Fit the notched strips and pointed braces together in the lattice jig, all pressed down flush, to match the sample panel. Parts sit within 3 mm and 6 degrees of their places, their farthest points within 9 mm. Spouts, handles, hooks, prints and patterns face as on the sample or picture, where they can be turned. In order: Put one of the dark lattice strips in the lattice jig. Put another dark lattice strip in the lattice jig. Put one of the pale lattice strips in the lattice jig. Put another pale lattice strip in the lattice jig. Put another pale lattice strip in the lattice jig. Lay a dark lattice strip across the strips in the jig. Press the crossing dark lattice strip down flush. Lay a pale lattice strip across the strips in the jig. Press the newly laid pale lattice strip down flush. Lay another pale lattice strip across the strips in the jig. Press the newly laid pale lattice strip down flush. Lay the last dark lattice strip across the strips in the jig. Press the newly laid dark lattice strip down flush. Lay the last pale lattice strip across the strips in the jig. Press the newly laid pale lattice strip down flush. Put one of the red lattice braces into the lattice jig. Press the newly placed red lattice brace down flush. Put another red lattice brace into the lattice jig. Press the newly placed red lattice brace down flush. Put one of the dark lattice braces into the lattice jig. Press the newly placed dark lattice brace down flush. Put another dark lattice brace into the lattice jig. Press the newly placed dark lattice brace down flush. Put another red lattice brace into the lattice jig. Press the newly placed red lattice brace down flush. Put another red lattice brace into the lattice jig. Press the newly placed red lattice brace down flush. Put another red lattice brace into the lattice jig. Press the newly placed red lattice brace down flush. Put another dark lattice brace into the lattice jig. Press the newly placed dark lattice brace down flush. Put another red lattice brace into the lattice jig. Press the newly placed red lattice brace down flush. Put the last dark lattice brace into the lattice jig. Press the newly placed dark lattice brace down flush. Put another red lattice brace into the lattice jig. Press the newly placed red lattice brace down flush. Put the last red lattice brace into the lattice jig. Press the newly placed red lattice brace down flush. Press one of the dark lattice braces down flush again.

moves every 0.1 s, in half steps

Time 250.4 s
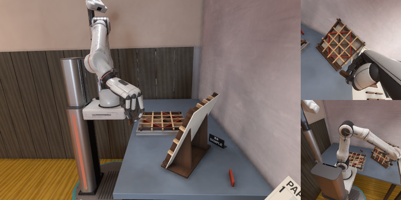C516 R475574428506600498593494463005t521553676i533580678m509579678r486561579l469560572e424463530

B514435499
B514434499
B515433500
B514435499
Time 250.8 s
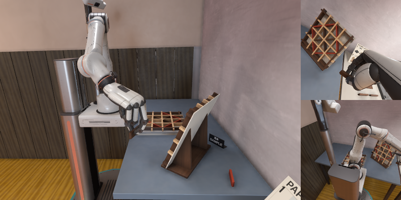C516 R479574402506600498593494463005t521553676i533580678m509579678r486561579l469560572e429463501

B514436499
B513440499
B511447500
B510454500
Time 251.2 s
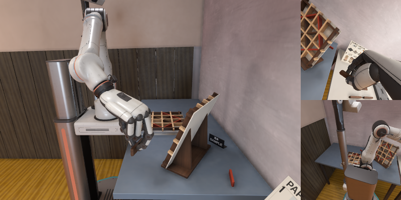C516 R483574373506600498592494462005t521553676i533580678m509579678r486561579l469560572e433463475

B508461499
B506471499
B505480500
Rt500517494i499491496m499490495 B503490500
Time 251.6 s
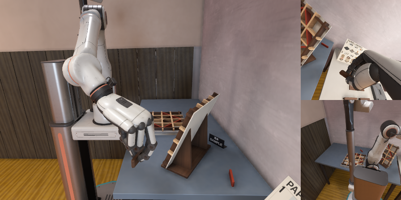C516 R485574361506600498592494462005t521553676i533580678m509579678r486561579l469560572e436463461

hold
hold
hold
hold
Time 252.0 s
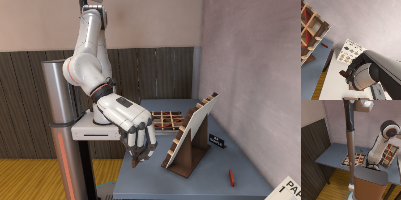C516 R485574361506600498592494462005t521553676i534579677m508579678r486561579l469560572e436463461

R499496502
R503470505
R507440512499500502500
R517422531501502504500
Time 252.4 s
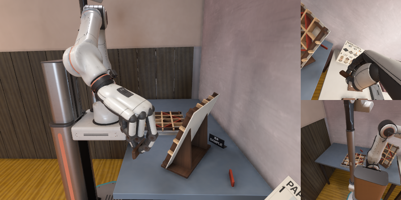C516 R486565363505600498592495462005t521553676i534579677m508579678r486561579l469560572e435462465

R527420553502502507500
R539434572504502509500
R548452585506502510500
R552472592504504509500
